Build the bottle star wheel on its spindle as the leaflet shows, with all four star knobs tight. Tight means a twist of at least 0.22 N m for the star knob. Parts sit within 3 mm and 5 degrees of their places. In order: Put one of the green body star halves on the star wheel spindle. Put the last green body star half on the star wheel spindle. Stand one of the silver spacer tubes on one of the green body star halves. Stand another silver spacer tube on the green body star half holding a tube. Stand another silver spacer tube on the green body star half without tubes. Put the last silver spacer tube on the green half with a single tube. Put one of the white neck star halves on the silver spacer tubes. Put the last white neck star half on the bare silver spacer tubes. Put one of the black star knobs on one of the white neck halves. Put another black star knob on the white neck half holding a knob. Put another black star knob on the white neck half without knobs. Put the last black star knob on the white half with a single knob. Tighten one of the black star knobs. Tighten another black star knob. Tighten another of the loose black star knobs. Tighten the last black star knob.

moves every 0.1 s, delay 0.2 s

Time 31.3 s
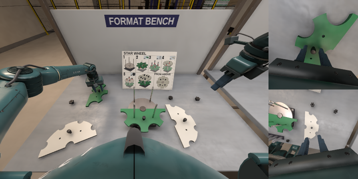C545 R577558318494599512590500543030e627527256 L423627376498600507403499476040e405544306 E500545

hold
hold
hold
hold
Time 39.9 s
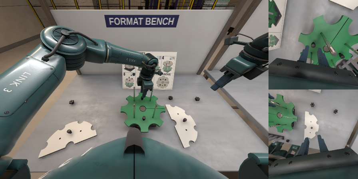C545 R577559318494599512590500543030e627527256 L507599345492600498519500402030e450519311 E500545

L500458500
L500465500
L500474500
L500486500
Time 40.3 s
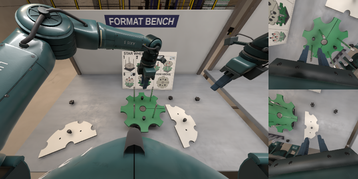C545 R577559318494599512590500543030e627527256 L507581345492600498519500402030e448510308 E500545

L500495500
hold
L500500500
B499499500
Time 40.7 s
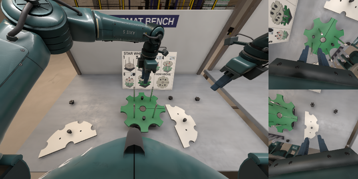C545 R577559318494599512590500543030e627527256 L507574345492600498519500402030e448507307 E500545

B493495500
B481487500
B470479501
B463474501
B464474501
